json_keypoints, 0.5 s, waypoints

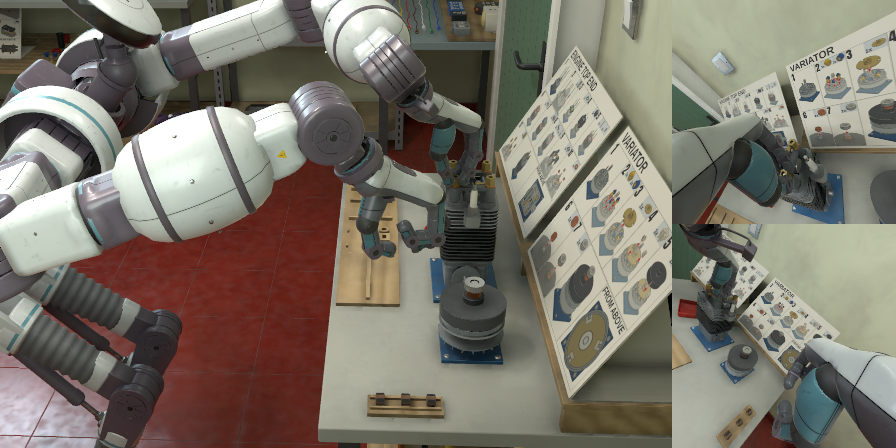R 719 -525 287, 0 0 -100, 94 34 0, 9, tips 24 37 133, 26 79 135, 9 54 93. L 816 -177 241, 4 3 -100, -82 -57 -5, 4, tips 22 -45 152, 34 -68 154, 9 -70 153. Base. Camera 686 -1513 896, -5 87 -49, 100 5 -1
{"right": {"points": [718.7, -524.9, 406.5, 705.1, -530.0, 286.6, 732.1, -520.4, 286.5], "thumb": [24.0, 37.5, 133.0], "index": [26.2, 78.8, 135.4], "middle": [8.8, 54.2, 92.7]}, "left": {"points": [811.5, -181.2, 360.9, 806.5, -184.1, 240.4, 825.8, -170.6, 241.6], "thumb": [22.2, -45.3, 152.1], "index": [33.6, -68.1, 153.8], "middle": [9.0, -70.4, 153.4]}, "base": [0.0, 0.0, 0.000]}

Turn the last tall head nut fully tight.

{"right": {"points": [718.5, -525.3, 406.8, 705.0, -529.9, 286.7, 732.2, -519.9, 286.8], "thumb": [24.2, 37.5, 133.1], "index": [25.8, 78.8, 135.3], "middle": [8.8, 54.2, 92.3]}, "left": {"points": [810.6, -178.9, 360.9, 806.7, -179.3, 240.5, 825.6, -172.8, 241.6], "thumb": [21.9, -60.3, 147.2], "index": [31.7, -61.1, 151.8], "middle": [8.0, -62.9, 150.2]}, "base": [0.5, 0.0, 0.000]}
